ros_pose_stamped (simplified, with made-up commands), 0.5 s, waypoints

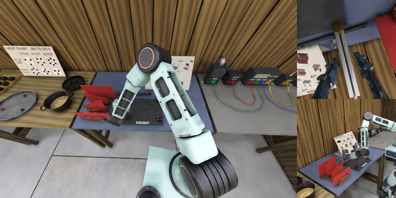R 445 400 112, 90 15 -40, -16 99 0, 44. Head 11 54. Camera -8 149 727, 58 11 -81, 19 -98 0
pose: {position: {x: 0.4449, y: 0.4000, z: 0.1121}, orientation: {x: -0.069, y: 0.835, z: 0.045, w: 0.544}}
gripper: {position: 0.0440}
head: {pan: 0.192, tilt: 0.944}

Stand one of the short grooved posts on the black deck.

pose: {position: {x: 0.4441, y: 0.3989, z: 0.1406}, orientation: {x: -0.068, y: 0.835, z: 0.045, w: 0.544}}
